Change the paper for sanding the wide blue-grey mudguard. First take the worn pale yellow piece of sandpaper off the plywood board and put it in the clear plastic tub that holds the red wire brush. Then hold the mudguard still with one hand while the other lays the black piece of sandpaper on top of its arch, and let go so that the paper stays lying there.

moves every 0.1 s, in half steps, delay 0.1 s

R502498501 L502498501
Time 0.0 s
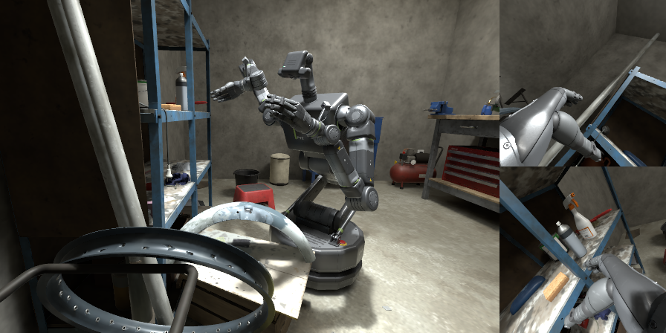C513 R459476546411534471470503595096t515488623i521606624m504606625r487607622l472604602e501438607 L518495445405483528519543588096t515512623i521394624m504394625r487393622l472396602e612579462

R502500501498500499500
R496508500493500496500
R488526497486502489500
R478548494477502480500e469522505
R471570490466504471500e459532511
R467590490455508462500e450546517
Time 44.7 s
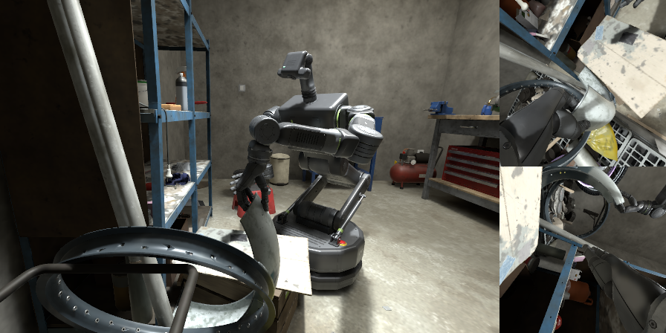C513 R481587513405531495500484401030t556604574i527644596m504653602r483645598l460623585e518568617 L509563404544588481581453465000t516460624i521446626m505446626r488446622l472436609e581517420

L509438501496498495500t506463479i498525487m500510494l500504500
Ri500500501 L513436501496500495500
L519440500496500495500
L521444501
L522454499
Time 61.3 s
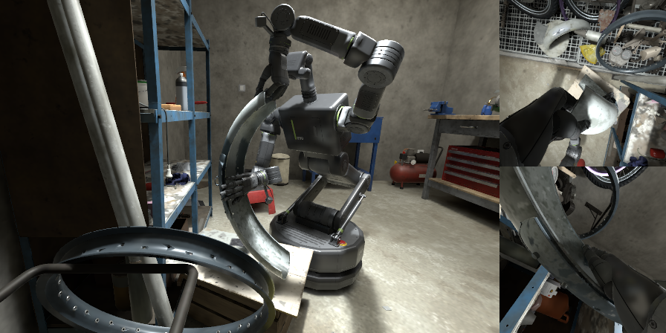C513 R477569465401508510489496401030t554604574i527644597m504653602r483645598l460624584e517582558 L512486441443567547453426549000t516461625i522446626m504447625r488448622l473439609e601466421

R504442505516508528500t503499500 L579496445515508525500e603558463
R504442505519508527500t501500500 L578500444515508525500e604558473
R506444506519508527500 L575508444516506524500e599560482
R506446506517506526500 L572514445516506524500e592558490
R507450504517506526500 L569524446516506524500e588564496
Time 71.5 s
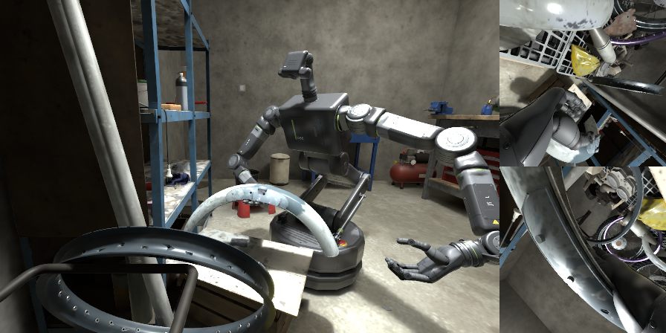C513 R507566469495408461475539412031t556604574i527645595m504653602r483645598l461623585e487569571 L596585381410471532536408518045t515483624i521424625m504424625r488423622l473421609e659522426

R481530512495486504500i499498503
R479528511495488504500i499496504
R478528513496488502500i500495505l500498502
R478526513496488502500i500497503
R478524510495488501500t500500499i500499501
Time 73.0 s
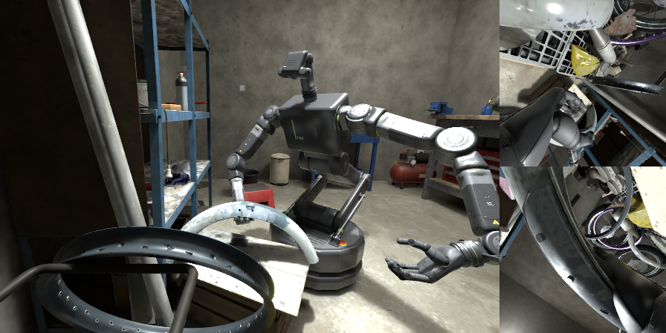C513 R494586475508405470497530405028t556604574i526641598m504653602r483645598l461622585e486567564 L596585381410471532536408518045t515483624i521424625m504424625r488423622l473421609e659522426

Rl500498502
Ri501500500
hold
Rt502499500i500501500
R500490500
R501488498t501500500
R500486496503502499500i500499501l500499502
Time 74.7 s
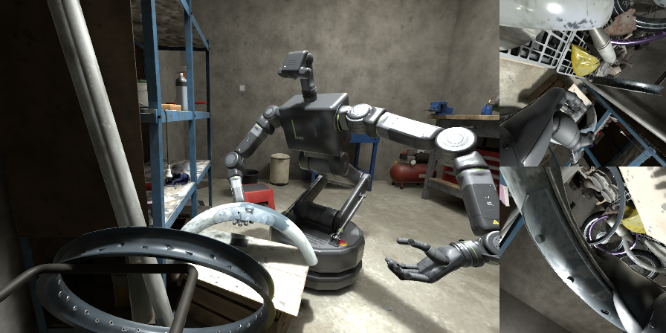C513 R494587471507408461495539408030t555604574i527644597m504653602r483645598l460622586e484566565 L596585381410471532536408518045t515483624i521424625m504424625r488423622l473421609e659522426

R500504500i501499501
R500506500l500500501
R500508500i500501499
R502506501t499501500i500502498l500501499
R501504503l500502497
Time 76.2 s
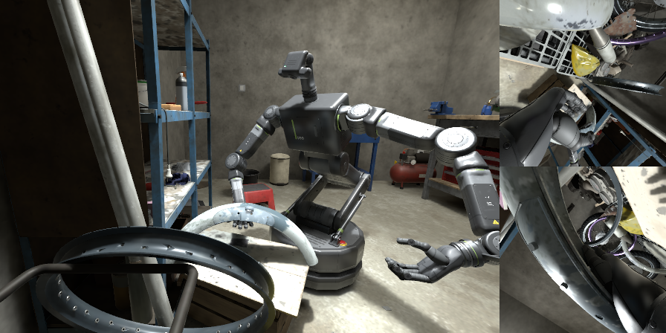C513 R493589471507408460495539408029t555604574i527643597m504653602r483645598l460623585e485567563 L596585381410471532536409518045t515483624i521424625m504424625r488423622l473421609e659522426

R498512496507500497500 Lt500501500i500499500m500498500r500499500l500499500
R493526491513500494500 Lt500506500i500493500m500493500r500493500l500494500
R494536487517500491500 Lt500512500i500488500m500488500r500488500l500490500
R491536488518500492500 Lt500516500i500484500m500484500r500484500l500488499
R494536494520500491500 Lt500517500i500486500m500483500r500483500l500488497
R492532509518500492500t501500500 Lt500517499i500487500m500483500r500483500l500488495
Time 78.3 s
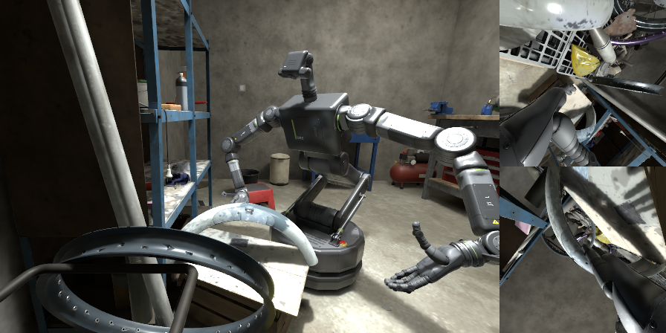C513 R490592517499423436499564423030t556604574i527643597m504653602r483645598l460623585e475548603 L596585381410471532536409518096t515536606i521370607m504370608r488369605l470377586e659522426

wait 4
R500500500
hold
hold
R499500502
hold
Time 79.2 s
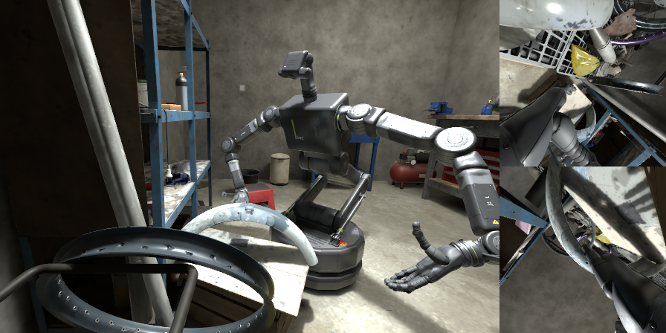C513 R490592517499423436499564423030t556604574i527643597m504653602r483645598l460623585e475548602 L596585381410471532536409518096t515536606i521370607m504370608r488369605l470377586e659522426

hold
Rt503498501i499499501
Rt518482511i498491510m500494506r500498502
Rt521453529i496478519m500483514r501489510l502497504
Rt499426543i495469522m500468519r503481515l505493508
Rt457412538i496478514m499468515r504470519l509487513
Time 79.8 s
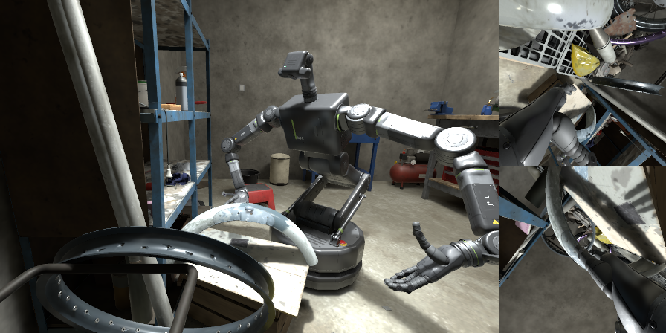C513 R489592517499423436499564423046t576573595i524627613m504641613r483637605l461621588e475548602 L596585381410471532536409518096t515536606i521370607m504370608r488369605l470377586e659522426

Rt442431520i498484508m499476509r503479512l509486512
Rt460463504m500485503r502484507
Rt483482497r501492503l503494504
Rt491493498
hold
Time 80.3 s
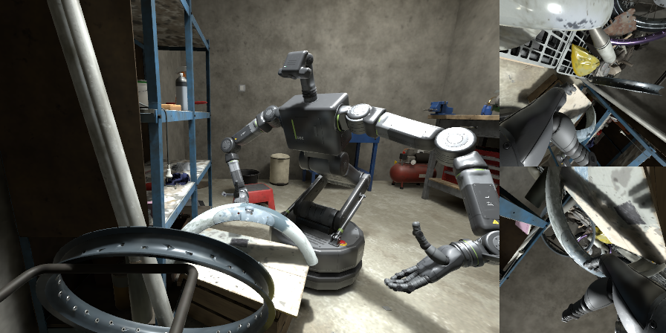C513 R490592517499423436499564423096t520490624i521606624m504607625r488608621l471605602e475548602 L596585381410471532536409518096t515536606i521370607m504370608r488369605l470377586e659522426

R500500500502500497500
R497504498504500489500
R493508496507500481500e505500508
R490514494507500472500e510502515
R490518494511500462500e514504520
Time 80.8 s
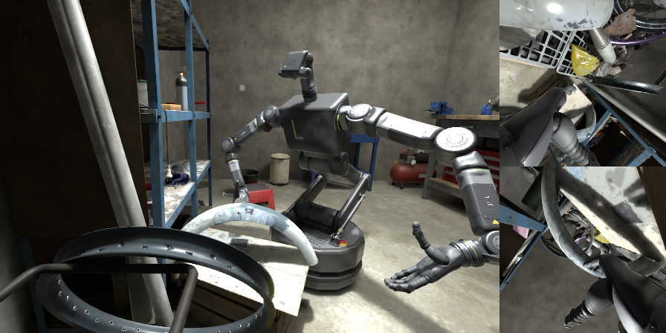C513 R488594516492426434505566425096t515488623i521606624m504607625r488607622l472604602e476548604 L596585381410471532536409518096t515536606i521370607m504370608r488369605l470377586e659522426

R488524493513500454500e513502522
R482526494516502446500e516500524
R481532496516504437500e517500526
R482536499516506430500e519498530
R482540503517508424500e521498531
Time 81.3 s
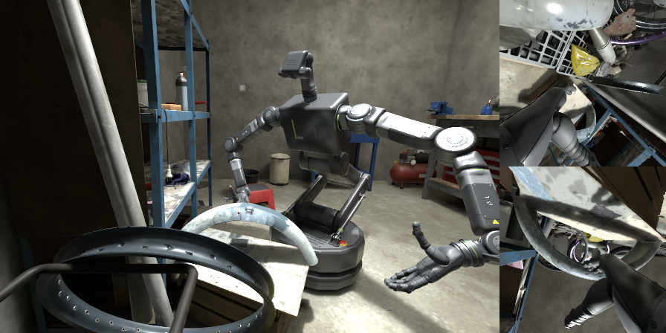C513 R484600514466441427530567432096t515488623i521606624m504607625r488607622l472604602e479548608 L596585381410470532536409518096t515536606i521370607m504370608r488369605l470377586e659522426

R482540508517510420500e521494536
R483542513518512415500e521492536
R489542519517516412500e522490537
R490538524515518411500e522486537
R496536530516522410500e521484536
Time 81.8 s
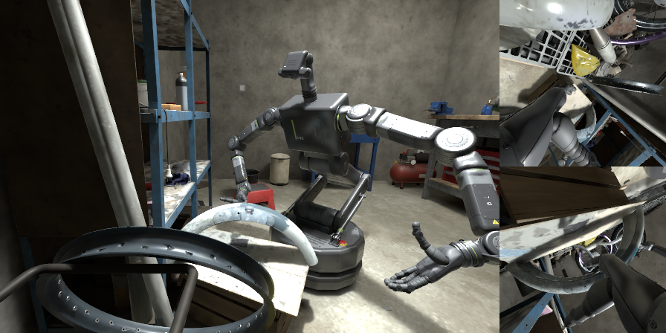C513 R478614516431496427565540436096t515488623i521606624m504607625r488607622l472604602e486546619 L596585381410471532536409518096t515536606i521370607m504370608r488369605l470377586e659522426

R501532533516524410500e519482535
R506524536516526410500e519480535
R512518539515528411500e518478532
R516512540517530417500e515478530
R518504541518530422500e514476527
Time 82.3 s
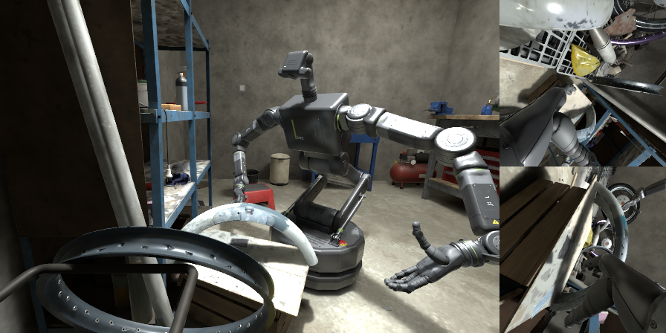C513 R480623526438557446565498424096t515488623i521606624m504607625r488607622l472604602e490541627 L596585381410471532536409518096t515536606i521370607m504370608r488369605l470377586e659522426

R520498540519530425500e512476526
R520490537517530431500e510476522
R521488536517528436500e509478520
R520486533517526445500e507478516
R519486530517524452500e505480515
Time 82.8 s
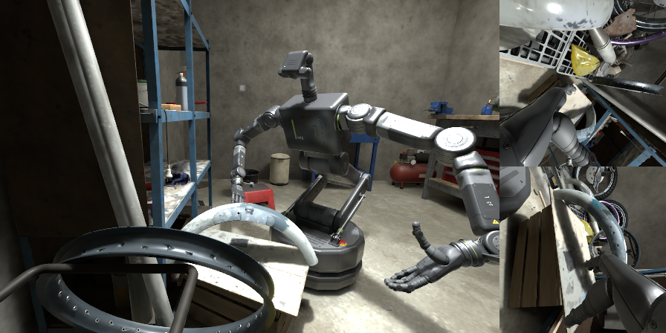C513 R486624536473591470537481409096t515488623i521606624m504607625r488607622l472604602e493535632 L596585381410471532536409518096t515536606i521370607m504370608r488369605l470377586e659522426

R517484526517522459500
R515486523514518464500
R511486516511514474500e502488508
R509488512508510482500e503492507
R508492510505508487500e507500504
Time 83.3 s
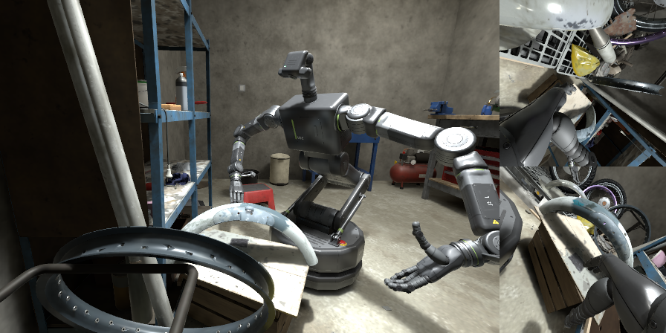C513 R490621542498599484516485402096t515488623i521606624m504607625r488607622l472604602e493531635 L596585381410471532536408518096t515536606i521370607m504370608r488369605l470377586e659522426

hold
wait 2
R500498500
L499498502
L495498504503500499500
L490500508507502500500
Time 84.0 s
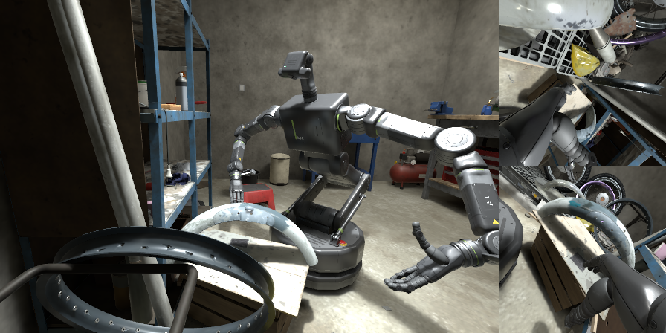C513 R491620542502599486513486402096t515488623i521606624m504607625r488607622l472604602e494531635 L596585381410470532536408517096t515536606i521370607m504370608r488369605l470377586e659522426

L483500513513502498500
L478502517518504497500
L473502521524504495500
L469504526526506495500
L464504530529506494500
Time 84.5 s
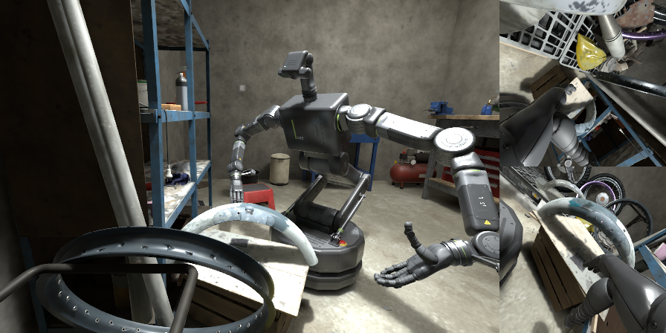C513 R491620542502599486513486402096t515488623i521606624m504607625r488607622l472604602e494531635 L590586385410468530534406501096t515536606i521370607m504370608r488369605l470377586e658522425

L459506534533508492500
L457506537537508489500e490510497
L454506542540510487500e489512498
L454506547542510483500e488510497
L449504551543512482500e484508495
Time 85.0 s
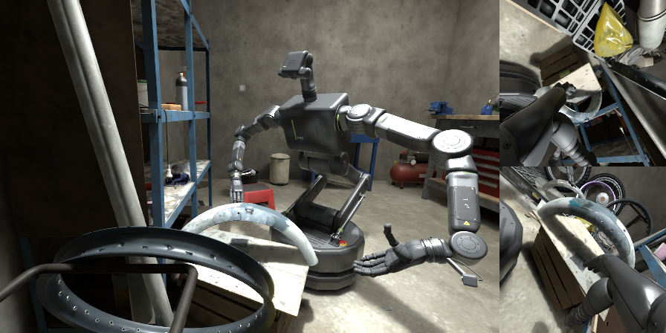C513 R491620542502599486513486402096t515488623i521606624m504607625r488607622l472604602e494531635 L579588394409468526523408468096t515536606i521370607m504370608r488369605l470377586e655524424

L449506555544512477500e483508493
L447506557544512473500e483510493
L448504560543514470500e482508494
L451504564543514467500e481510493
L453504567540514463500e479510492
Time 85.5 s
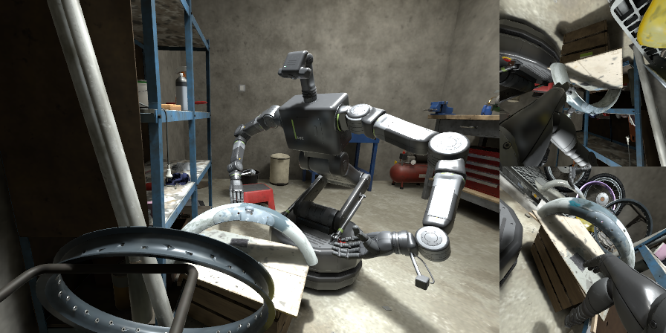C513 R491620542502599486513486402096t515488623i521606624m504607625r488607622l472604602e494531635 L566591408405480526498424435096t515536606i521370607m504370608r488369605l470377586e651526423

L454502570538514460500e479508492
L456500570534512458500e478508494
L459500569531512456500e476510493
L465500567529510452500e476510493
L467498567525510450500e476508493
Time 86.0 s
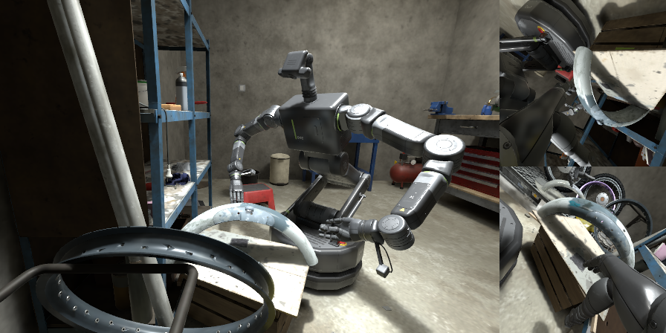C513 R491620542502599486513486402096t515488623i521606624m504607625r488607622l472604602e494531635 L556593425406507533468452419096t515536606i521370607m504370608r488369605l470377586e646528421

L471496564521508449500e476508493
L473494561514506448500e474508494
L478494557510502448500e475508495
L480492553506500450500e475506495
L482492550504496451500e474506494
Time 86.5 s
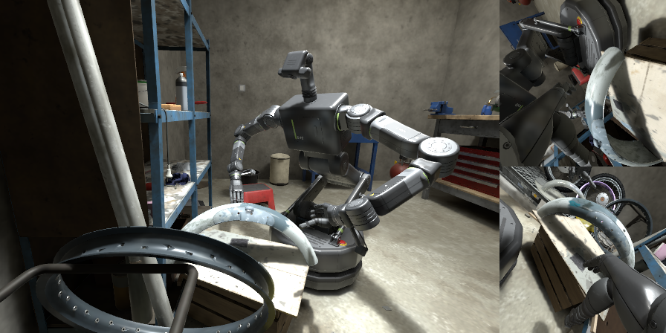C513 R491620542502599486513486402096t515488623i521606624m504607625r488607622l472604602e494531635 L550593440418541539450480416096t515536606i521370607m504370608r488369605l470377586e641530420

L482490545501494452500e474506494
L484486539497492454500e475506495
L485486537493490456500e475506495
L486484531491486460500e477504496
L485482529491482464500e477504496
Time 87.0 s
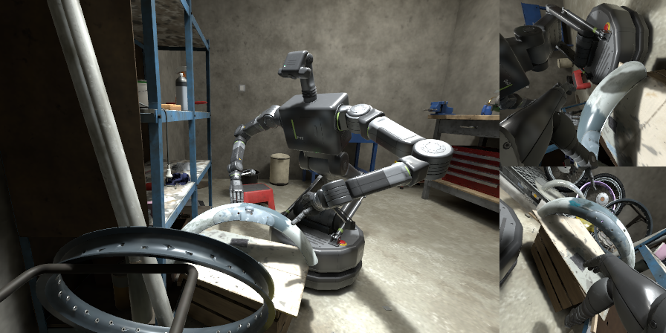C513 R491620542502599486513486402096t515488623i521606624m504607625r488607622l472604602e494531635 L546592450436570532452496412096t515536606i521370607m504370608r488369605l470377586e635531418

L487482525490482466500e479504497
L487480525490480471500e477504496
L487478522489478472500e479502497
L486478520488478477500e481502496
L487476518489478479500e480502498
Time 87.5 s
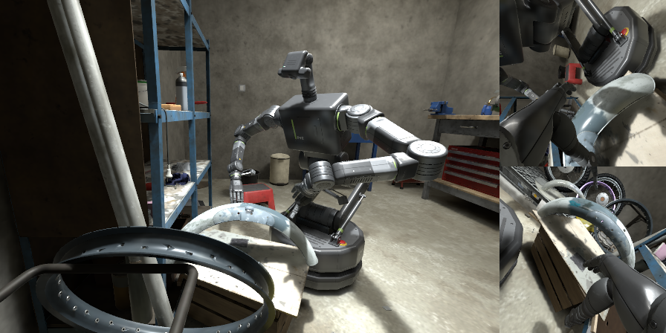C513 R491620542502599486513486402096t515488623i521606624m504607625r488607622l472604602e494531635 L543588454452586515467498406096t515536606i521370607m504370608r488369605l470377586e630531417

L488478516491478483500e483502497
L489478514492478486500e485502498
L489480514493478489500e485502498
L490480513493480491500e487500499
L491480511495482492500e487500499
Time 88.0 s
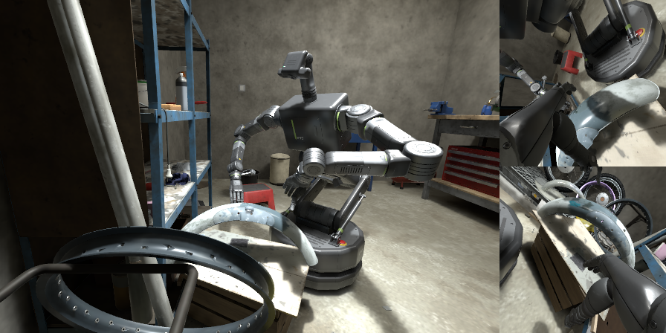C513 R491620542502599486513486402096t515488623i521606624m504607625r488607622l472604602e493531635 L540583458461592501484494401096t515536606i521370607m504370608r488369605l470377586e626532417

L492482509494484494500e488500500
L492484509496486495500e489502498
L493488508498488496500
L496490507499490497500
L497492505498494499500
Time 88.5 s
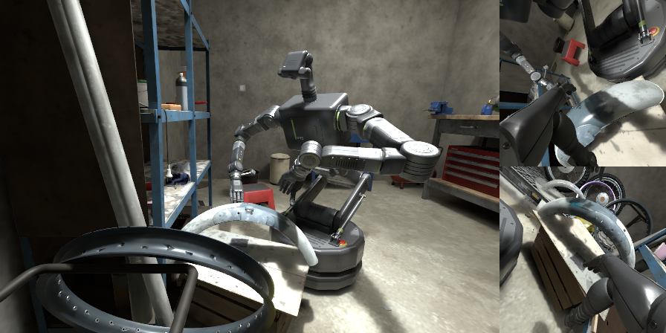C513 R491620543502599486513486402096t515488623i521606624m504607625r488607622l472604602e494531635 L539580459465594494495492400096t515536606i521370607m504370608r488369605l470377586e624532416

L501494503
L502496501500498500500
hold
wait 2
L500498500
R500504493497504501500t500508501i500496501m500495500r500495500l500497502 L500506507
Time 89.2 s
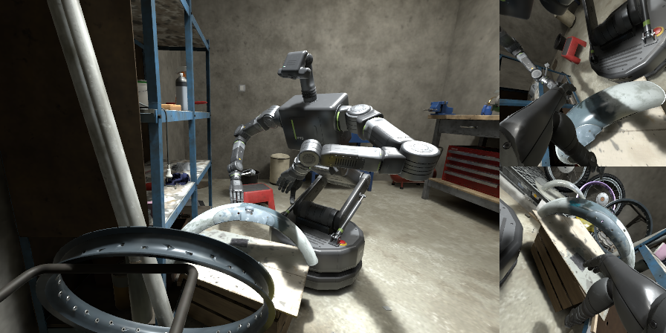C513 R491620542502599486513486402096t515488623i521606624m504607625r488607622l472604602e493531635 L538580459466594493497491400096t515536606i521370607m504370608r488369605l470377586e624531416

R502522473493512500500t500514501i500491501m500489500r500490500l500493504 L501528526499500502500
R505542449487520499500t500514501i500487501m500487501r500489500l500492504 L501552545500500504500
R509558426482524499500t500512500i500488500m500487500r500489500l500492504 L500572558
R513560412481524500500t500512500i500489500m500488500r500489500l500492503 L499576557500500504500
R519554405486518501500t500512500i500489500m500488500r500489500l500492502 L497570545500500504500
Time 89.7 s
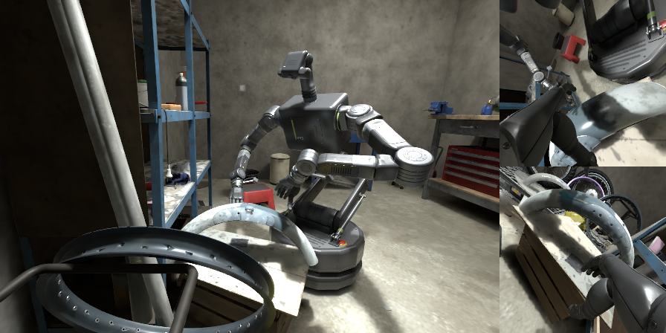C513 R492631529500597475498475403065t515508624i521588626m504588625r488590622l472593608e508553630 L538593470464593492498491400096t515536606i521370607m504370608r488369605l470377586e622539420

R519540405497510501500t500513500i500489500m500488500r500488500l501490501 L494556526
R509528410512504500500t500511500i500489500m500488500r500488500l500487500e565592410 L492548514
R499520420524500498500t500504500l500491500 L490544506
R492514428533500499500t500502499i500497499m500499499r500493500l500492500 L489544503
R491510437533500499500t500498500i500498500m500499500r500499500l500498500e523556395 L486542501t500496504i500504504m500505504r500505504l501503504
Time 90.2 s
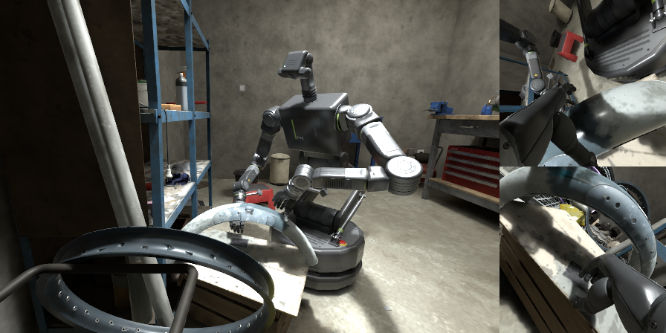C513 R494639508500599486494486401038t515521624i521574625m504574625r488574622l472576609e522575607 L535606473463592492498491400096t515536606i521370607m504370608r488369605l470377586e619546423

R494506452526500499500t500503500i500496500m500496500r500496500l500496500 L488540497t500496505i500505505
R495504469519500500500t500502500i500498500m500499500 L489530498t500496504i500505504m500505504r500505504
Rt500501500i500499500m500499500r500499500l500499500 L496516500t500497503i500504503m500503503r500503503
R500498496t500501500i500499500r500499500l500499500 Lt500497501m500501500
Rt500505499i500497499m500498499 Lt500501499i500500501m500501501
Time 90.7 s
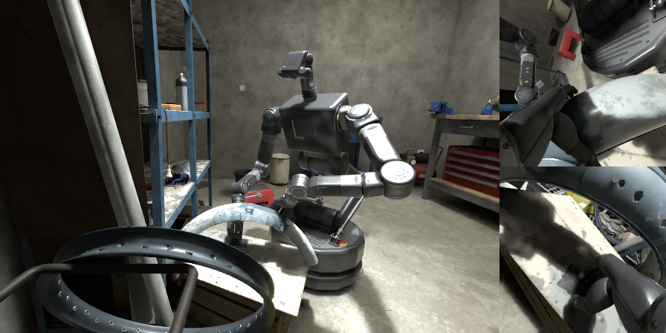C513 R493640501500600501493501400034t515522624i521571625m504572625r488571622l472573609e523580595 L533612473462592492498491400096t515530612i521377613m504376613r488376610l471380590e618549425

Rt500499500i500499500m499500500 Lt500499501i500501501
Rt500503500i500498500m500499500 Lt500492505i500505503m500503502
Rt500499501i500501501m500500501 Lt499500500i500501500m500501500
Rt500502500i500499500 Lt500502499i500499499
Rt500499500i500501500m500499500 L501498498t500503498
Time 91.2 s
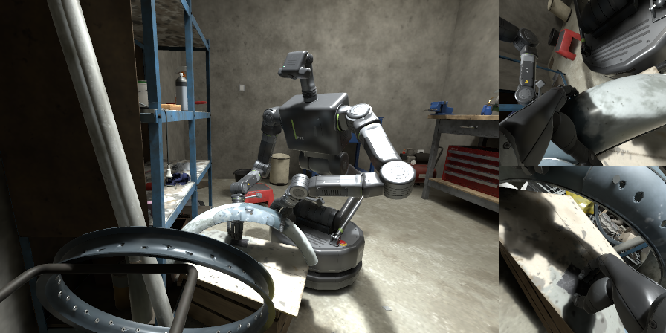C513 R493640501500600500493500400031t515525624i521569626m504571626r488570622l472572609e523580595 L533612473462592492498491400096t515529613i521378614m504377614r488376610l471380590e618549425

Lm500499500
hold
hold
R499500497
R502510489
R503518483
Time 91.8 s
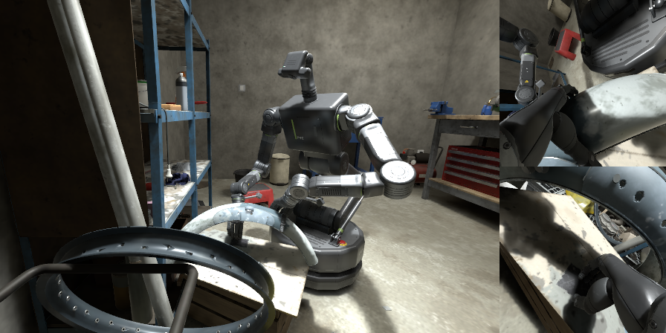C513 R492641501500600500493500400031t515524624i521570625m504570625r488570622l472572609e523580595 L533612473462592492498491400096t515530612i521378613m504376614r488376610l471380590e618549425

R505520484
R503514488
R502508492
R501504498
R501504503
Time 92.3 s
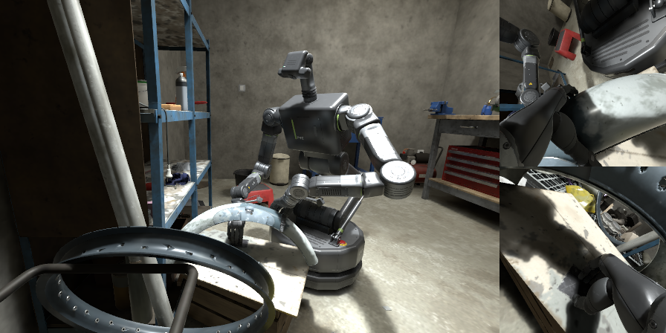C513 R493645498500600500493500400031t515524624i521570625m504570625r488570622l472572609e524581591 L533612473462592492498491400096t515530612i521378613m504376614r488376610l471380590e618549425

hold
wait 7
Rt500501500i500498500m500498500r500498500l500498500
R501502503500498500500t500504500i500495500m500495500r500495500l500495500
R501502503500496500500r500495500l500495500
Rt500505500i500495500m500495500r500495500l500495500
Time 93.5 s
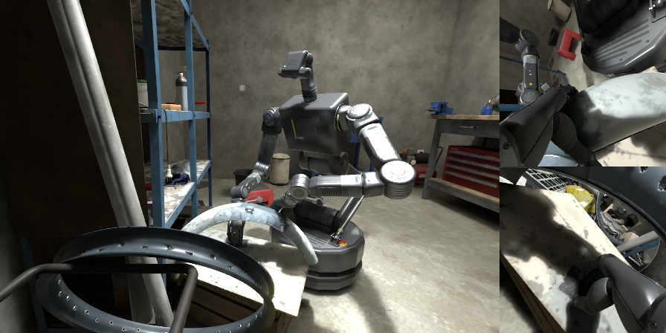C513 R493645498500600500494500400028t515525624i521568626m504567625r488567622l472569609e523581591 L533612473462592492498491400096t515530612i521378613m504376614r488376610l471380590e618549425

R501502503500498500500t500505500i500494500m500495500r500495500l500495500
Rt500505500i500494500m500495500r500495500l500495500
Rt500506500i500494500m500495500r500494500l501495500
Rt500506500i500494500m500495500r500494500l501495500
Rt500507500i500493500m500495500r500494500l500495500
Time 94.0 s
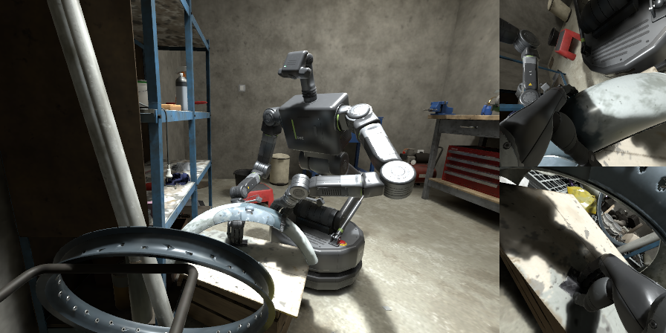C513 R493644498500600501495501400016t515528625i521560626m504559625r488558622l472561609e523581591 L533612473462592492498491400096t515530612i521378613m504376614r488376610l471380590e618549425

Rt500508499i500493499m500495500r500494500l500495500
Rt500509499i500493499m500495500r500494500l500495500
R502502501t500509499i500494499m500495500r500494500l500495500
Rt500508499i500495499m500494499r500495499l500495500
Rt500508499i500496499m500494500l500495500
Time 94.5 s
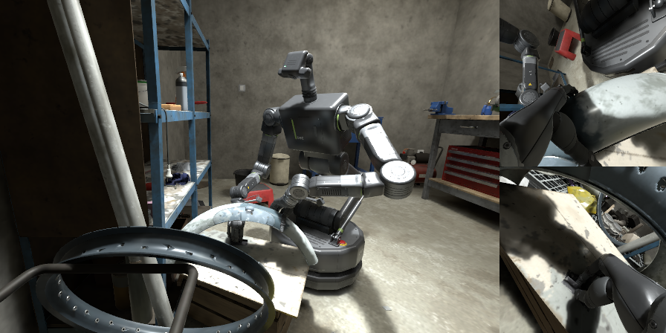C513 R493644498500600501495501400000t515535625i521550625m504551626r488549622l472553609e523581591 L533612473462592492498491400096t515530612i521378613m504376614r488376610l471380590e618549425

Rt500509499
Rt501508498m500499499
Rt501514496i499494498m500497498
Rt502517494i499492497m501495497
hold
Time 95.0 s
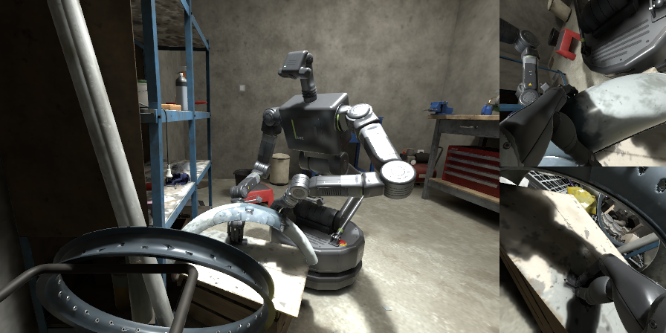C513 R493644498500600500495500400000t514537626i521550626m504549626r488547621l472549609e523581591 L533612473462592492498491400096t515530612i521378613m504376614r488376610l471380590e618549425

hold
R502492504
R502480508
R501474514
R501476522
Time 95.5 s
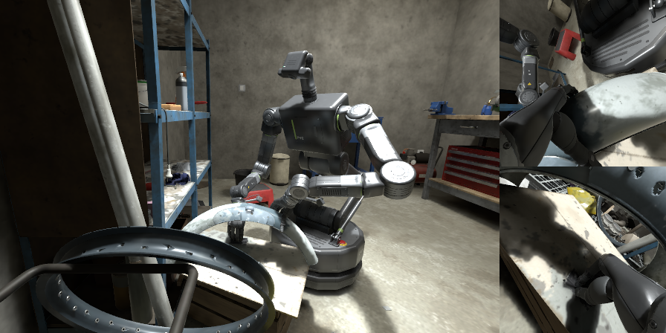C513 R493642498500600500495500400000t515538626i521550626m505549626r488547621l472549609e523581592 L533612473462592492498491400096t515530612i521378613m504376614r488376610l471380590e618549425

R500484516
hold
L502500501
R502498501
hold
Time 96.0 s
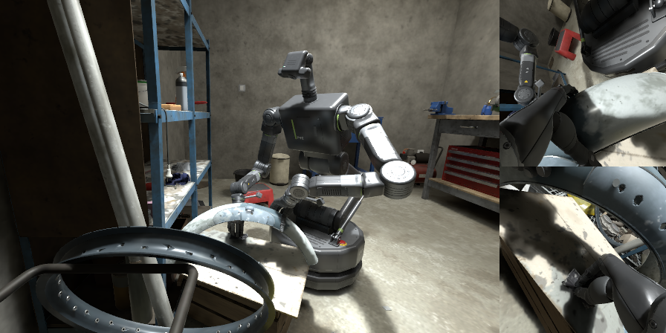C513 R493640501500600500495500400000t515538626i521550626m505549626r488547621l472549609e523580594 L533612473462592492498491400096t515530612i521378613m504376614r488376610l471380590e618549425

R498486511496496500500
R492468530487494502500 L501498503
R484444551476490505500e476462583
R482428566468488507500e466442608 L500498504
R482412561465486507500e459430608
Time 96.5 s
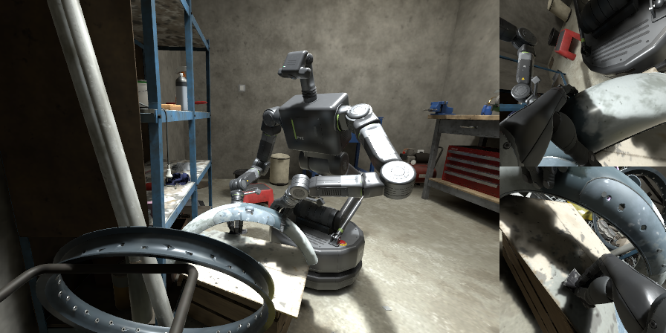C513 R492635506499600493499493400000t515538625i521550626m505549626r488547621l472549609e521577603 L533612473462592492498491400096t515530612i521378613m504376614r488376610l471380590e618549425

R490402545468486507500e460430590 L501498503
R499392518475486506500 L501498503
R511388490484488504500 L502498504
R518390469489490503500
R522394459493490503500e477508480
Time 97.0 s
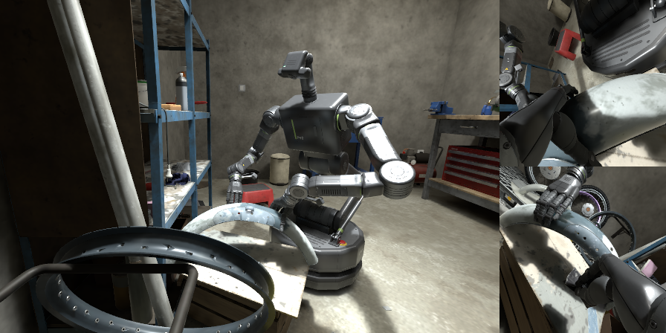C513 R490608512496595469512469406000t515538625i521550626m505549626r488547621l472549609e513563621 L533612474462592492498491400096t515530612i521378613m504376614r488376611l471380590e618549425

R522396450495490504500e469516463
R521402441497490505500e460526442
R519414425499490506500e454538412
R516428410502488508500e446540384
R510448401506486510500
